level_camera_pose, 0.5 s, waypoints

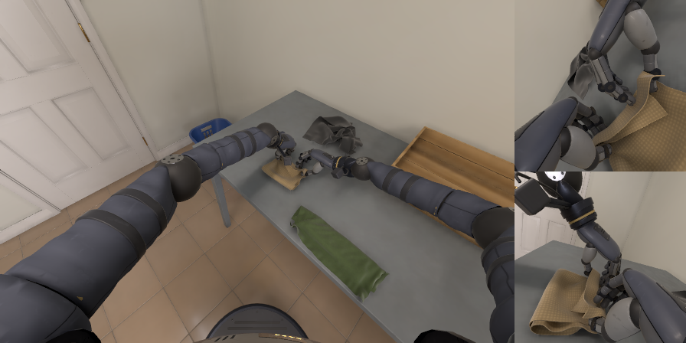R 169 586 503, -52 85 12, -42 -38 82, 19, tips 15 30 124, 21 63 125, 4 64 125, -13 64 122, -27 66 109. L 102 586 576, -10 96 25, -84 5 -55, 18, tips 15 -30 125, 21 -63 125, 4 -64 125, -12 -63 121, -28 -66 109. Base. Head 0 50. Camera 615, 0 77 64, 100 0 0
R542646376448585512458462582019t500500500i500500500m500500500r500500500l500500500 L525647394490596525416505445018t500500500i500500500m500500500r500500500l500500500 B500500500 E500500

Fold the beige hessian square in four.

R552643378450585515459462583025t500497500i500503500m500504500r500503500l500503500 L531643401509592539420530447025t500504499i500497500m500497499r500496500l500496500
